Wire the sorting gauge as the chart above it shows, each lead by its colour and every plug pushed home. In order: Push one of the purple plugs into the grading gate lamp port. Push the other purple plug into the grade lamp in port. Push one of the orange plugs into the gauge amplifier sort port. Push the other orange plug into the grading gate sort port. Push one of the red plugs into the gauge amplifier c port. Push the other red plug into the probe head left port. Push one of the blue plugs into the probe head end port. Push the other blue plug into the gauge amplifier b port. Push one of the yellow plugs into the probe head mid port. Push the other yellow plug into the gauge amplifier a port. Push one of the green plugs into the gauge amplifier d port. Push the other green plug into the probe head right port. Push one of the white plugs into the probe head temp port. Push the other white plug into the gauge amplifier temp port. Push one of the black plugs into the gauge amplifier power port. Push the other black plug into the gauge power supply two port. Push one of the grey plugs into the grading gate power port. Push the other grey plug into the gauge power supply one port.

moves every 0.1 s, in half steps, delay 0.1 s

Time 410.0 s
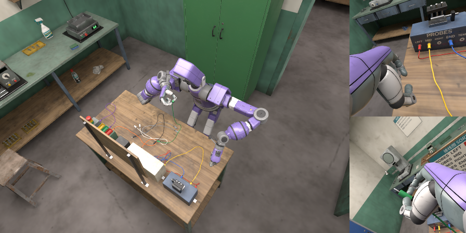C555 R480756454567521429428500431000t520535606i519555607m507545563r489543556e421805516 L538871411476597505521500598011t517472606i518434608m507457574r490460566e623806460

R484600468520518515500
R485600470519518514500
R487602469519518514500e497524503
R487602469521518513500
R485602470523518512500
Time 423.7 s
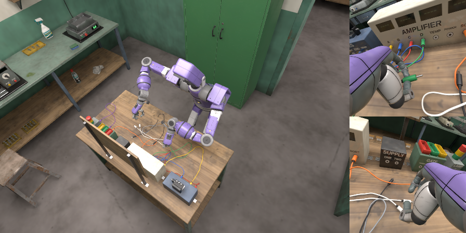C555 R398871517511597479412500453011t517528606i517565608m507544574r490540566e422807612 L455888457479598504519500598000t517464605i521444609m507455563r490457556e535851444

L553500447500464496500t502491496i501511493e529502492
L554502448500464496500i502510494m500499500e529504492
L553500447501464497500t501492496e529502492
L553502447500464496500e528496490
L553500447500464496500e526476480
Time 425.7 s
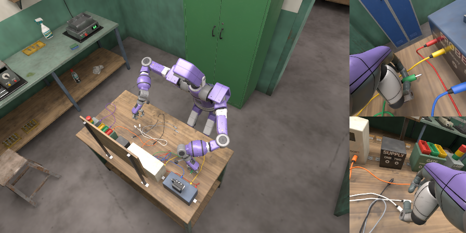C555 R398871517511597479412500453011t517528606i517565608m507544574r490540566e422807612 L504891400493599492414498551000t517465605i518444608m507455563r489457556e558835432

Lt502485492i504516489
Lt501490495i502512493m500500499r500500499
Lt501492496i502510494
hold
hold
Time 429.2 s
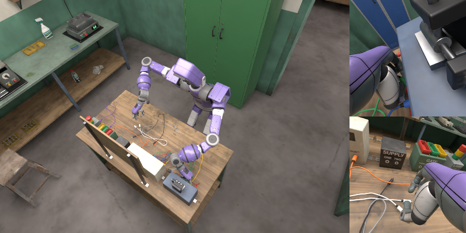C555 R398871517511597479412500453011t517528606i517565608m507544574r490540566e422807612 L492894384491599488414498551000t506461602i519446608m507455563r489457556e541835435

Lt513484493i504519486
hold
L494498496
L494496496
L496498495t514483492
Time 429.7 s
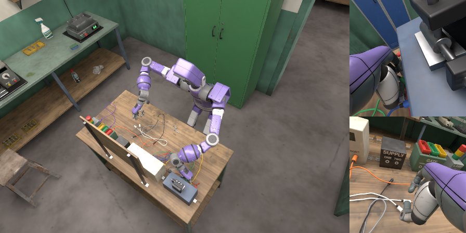C555 R398871517511597479412500453011t517528606i517565608m507544574r490540566e422807612 L492894384491599488414498551000t506461602i519447608m507455563r489457556e541835435

L498500494
L498502494
L498504494
L497504497
L496502500
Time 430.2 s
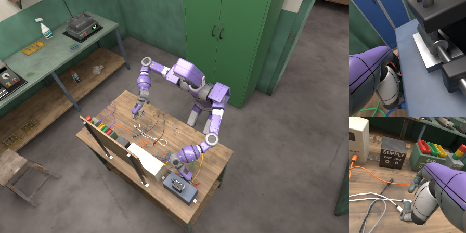C555 R398871517511597479412500453011t517528606i517565608m507544574r490540566e422807612 L491894383491599488414498551000t505461602i520449608m507455563r489457556e540835435

L494500502
hold
L494498501
L494496501
hold
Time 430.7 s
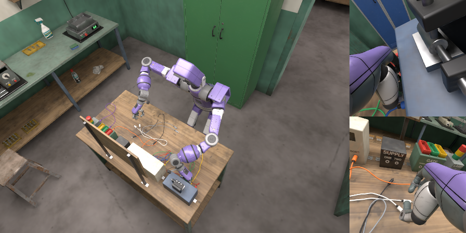C555 R398871517511597479412500453011t517528606i517565608m507544574r490540566e422807612 L491894383491599488414498550000t504460602i520449608m507455563r489457556e540835435

L497500499
hold
hold
L500498496
hold
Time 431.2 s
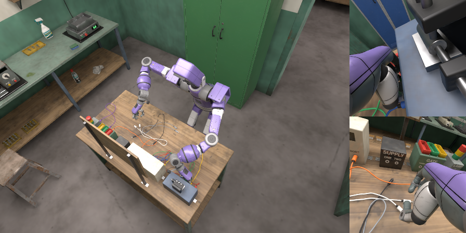C555 R398871517511597479412500453011t517528606i517565608m507544574r490540566e422807612 L491894383491599488414498551000t504460602i520449608m507455563r489457556e540835435

L501500493
L501504493
L498504494
L495506498t516482492i504517486
L494504501
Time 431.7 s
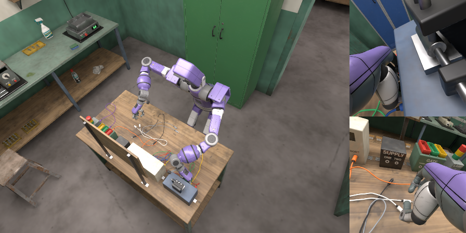C555 R398871517511597479412500453011t517528606i517565608m507544574r490540566e422807612 L491895382491599488414498551000t504460602i520450607m507455563r489457556e539835435

L493502503e496492500
L494498502
L494496502
L496494500
L497494499
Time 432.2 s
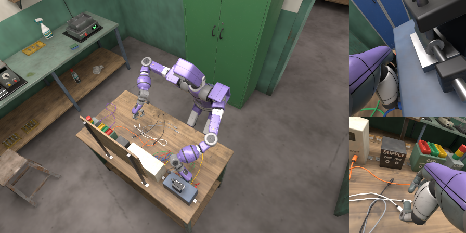C555 R398871517511597479412500453011t517528606i517565608m507544574r490540566e422807612 L491895383491599488414498550000t503460602i520450608m507455563r489457556e539834435

hold
L499500498
L501502497
hold
L499500498
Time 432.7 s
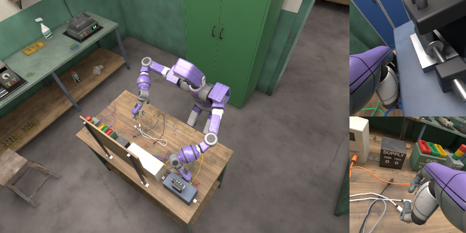C555 R398871517511597479412500453011t517528606i517565608m507544574r490540566e422807612 L490894383491599488414498551000t503460602i520450608m507455563r489457556e539834435

hold
hold
L500498496
L501498493
L501500493
L499502494
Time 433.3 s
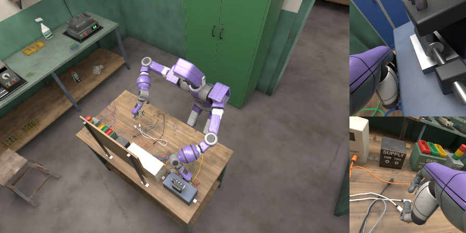C555 R398871517511597479412500453011t517528606i517565608m507544574r490540566e422807612 L491894382491599488414498551000t503460602i520451607m507455563r489457556e539834435

L498504494t517481491i504517486
L494504496
L492504497
L490500498
L490498498
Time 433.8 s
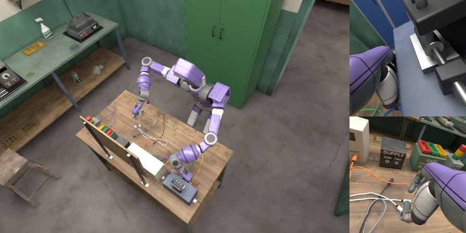C555 R398871517511597479412500453011t517528606i517565608m507544574r490540566e422807612 L491895382491599488414499550000t503460602i520451608m507455563r489457556e538834435

L492496497
L494494496
L496494495
L495498493
L495500493
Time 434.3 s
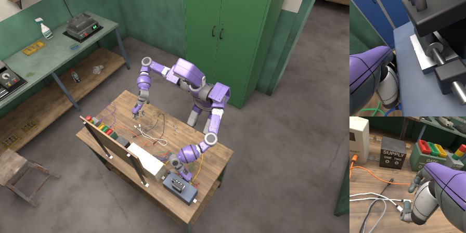C555 R398871517511597479412500453011t517528606i517565608m507544574r490540566e422807612 L491894382491599488414498550000t503460603i520451608m507455563r489457556e538834435

Lt517482492i504516486
hold
hold
L497502493i504515487
L500502489
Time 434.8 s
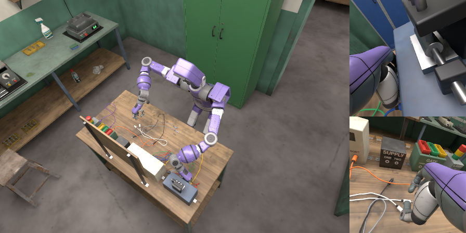C555 R398871517511597479412500453011t517528606i517565608m507544574r490540566e422807612 L491894382491599488414498550000t503460603i520451608m507455563r489457556e538834435

L498504490
L496506491
L492506492t517482492i503513489m500501501r501501501
L489504494
L487500495t517483492i503511491
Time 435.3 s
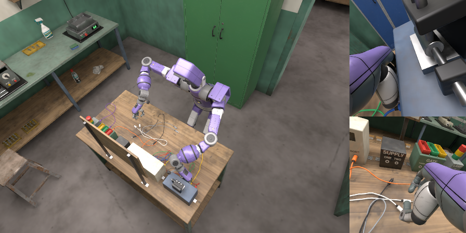C555 R398871517511597479412500453011t517528606i517565608m507544574r490540566e422807612 L491895382491599488414499550000t502461605i520451607m507455563r490457556e538834435

L488498497t517484492i502511492m500500501r500500501
L489496494
L491494493t517481490i503514489
L492492492
L495494489t517484492i503512491
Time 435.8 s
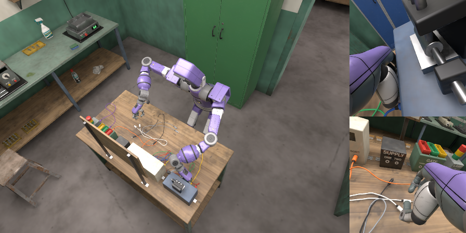C555 R398871517511597479412500453011t517528606i517565608m507544574r490540566e422807612 L491894382491599488414498550000t502460605i520450608m507455564r490458557e538834435

L493498490t517486493i502511492
L494500492
L492500492
hold
hold
L497500497
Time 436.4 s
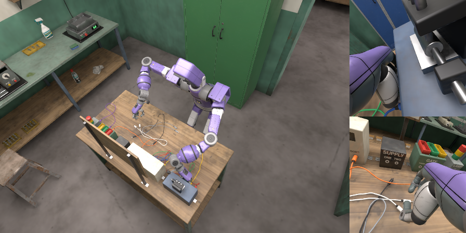C555 R398871517511597479412500453011t517528606i517565608m507544574r490540566e422807612 L491894382491599488414499550000t502460605i520450608m507455564r490458557e538834435

L503500503
L509500511
L514500518
L518500523t516483491i503513490m500500501r500500501
L518502523i503516489m500500499r500500499
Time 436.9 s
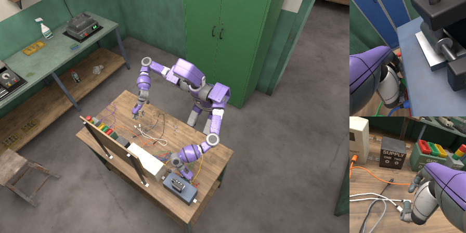C555 R398871517511597479412500453011t517528606i517565608m507544574r490540566e422807612 L492894385491599488414498551000t505462606i520448609m507455564r490458557e542835434

L518500523t512487494i502513492m500499498r500499498
L520498526i502512492
L528492536e543498493
L535488546e551496493
L534486544t509485492i502514489e546496496
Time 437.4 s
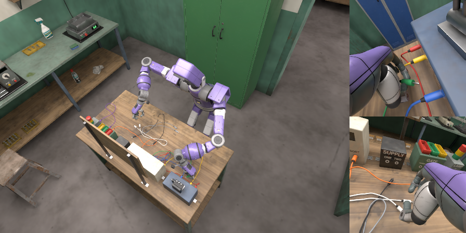C555 R398871517511597479412500453011t517528606i517565608m507544574r490540566e422807612 L499893393491599487414498550000t509464607i520447610m507454563r490457556e551836433

L528488534t509483491i503517488
L514494518t509481489i503518486
L505500507t509481490
Lt508486493i503514490m500500499
L500500500t508486494
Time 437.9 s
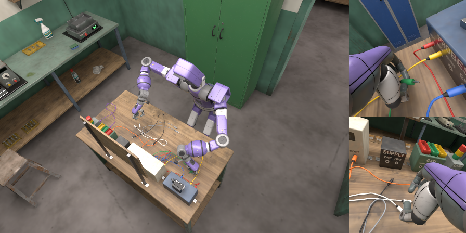C555 R398871517511597479412500453011t517528606i517565608m507544574r490540566e422807612 L503891399491599488414498550000t509464607i519447610m507454563r490457556e558836432

hold
hold
hold
L497500499
hold
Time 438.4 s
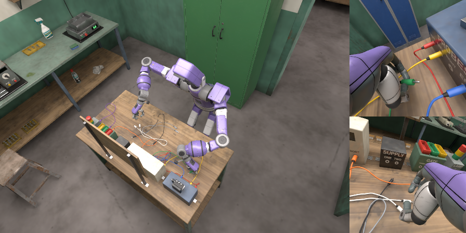C555 R398871517511597479412500453011t517528606i517565608m507544574r490540566e422807612 L503891399491599488414498550000t509464607i519447610m507454562r490457556e558836432

Lt507485493m500500501
hold
hold
Lt503493497i501508495
Lt501500500i500501500m500500499
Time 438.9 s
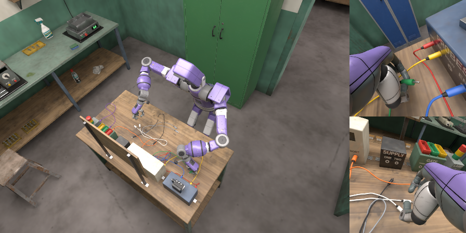C555 R398871517511597479412500453011t517528606i517565608m507544574r490540566e422807612 L503891399491599488414498550000t508464607i519447610m507455563r490457556e558836432

Lt500501500i500499500
Lt501501500i500498500
Lt501502499i500498499
Lt501503499i500498499
Lt504508499i499490498m500501505r500502504
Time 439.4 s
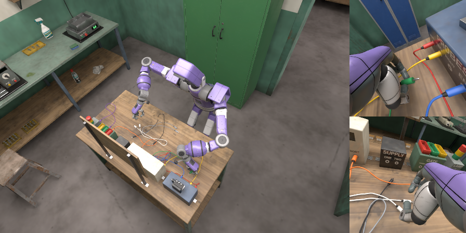C555 R398871517511597479412500453011t517528606i517565608m507544574r490540566e422807612 L503891399491599488414498550003t508467607i518444610m507455562r490457556e558836432

Lt506509501i499489498m500502507r500503506
Lt506504500i499492499m500501506r500502507
Lt505499500i500498500m499500506r500501506
Lt503497499m499500506r500500504
Li500501500r500500503
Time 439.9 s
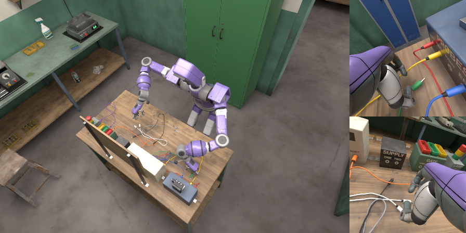C555 R398871517511597479412500453011t517528606i517565608m507544574r490540566e422807612 L503891399491599488414498550014t516474607i517434608m506456570r490460564e558836432

L500496500t501499500
L500488500
L500486500
hold
L500498500m500500501
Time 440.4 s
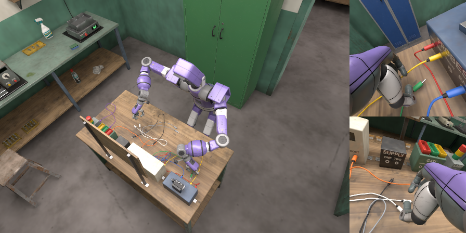C555 R398871517511597479412500453011t517528606i517565608m507544574r490540566e422807612 L503889399491599488414498550012t517472607i517434608m506456574r490459566e558835432

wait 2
L500510500500492500500
L499522498502482499500
L499534498503474497500
L498540496503468497500
L497542499501474497500
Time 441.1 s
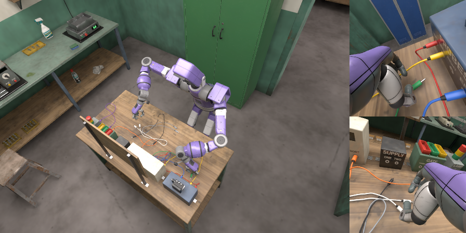C555 R398871517511597479412500453011t517528606i517565608m507544574r490540566e422807612 L503893399493599488408499540012t517472607i517434608m506457574r490459566e554837433

L500540500501484497500
L500532500500492500500
L500522500
L500512500
L500504500500500500500i500500499
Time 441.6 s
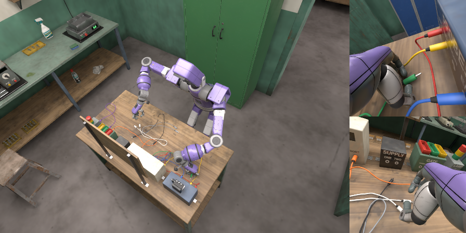C555 R398871517511597479412500453011t517528606i517565608m507544574r490540566e422807612 L503903398496599488404500526012t517472607i517434608m506457574r490459566e548842436

hold
hold
Lt500495500i500505500
hold
hold
Li500505500
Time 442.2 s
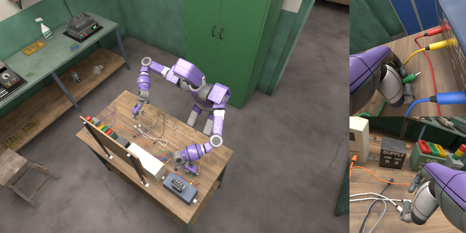C555 R398871517511597479412500453011t517528606i517565608m507544574r490540566e422807612 L503903398496599488404499526009t517470606i518436608m506457574r490459566e548842436

hold
Lt500499500i500505500
Lt500498500i500505500
Li500500501
Lt501494497i501507497m500500499r500500499
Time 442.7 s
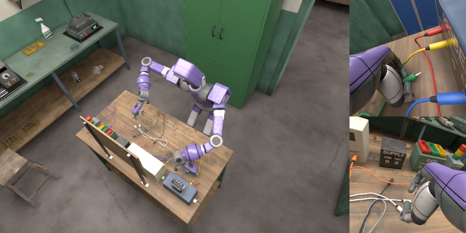C555 R398871517511597479412500453011t517528606i517565608m507544574r490540566e422807612 L503903398496599488404500526002t517466606i518442608m506457574r490459566e548842436

Lt502485492i503514491m500500497r500500497
Lt503480488i505519487
Li504518488m500500497r500500497
L499496498m500500497r500500497
L499488498m500500497
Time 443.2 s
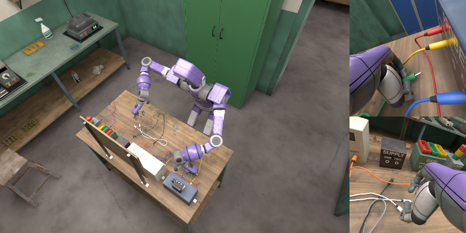C555 R398871517511597479412500453011t517528606i517565608m507544574r490540566e422807612 L503903398496599488404500526000t518464605i519444607m506457571r490459563e548842436

L501474502i504518488m500500497r500500497
L503460507m500500497r500499497e510478489
L496450500500504500500e504468485
L481446482500512500500i504519488m500500497r500499497
L474454470502518499500
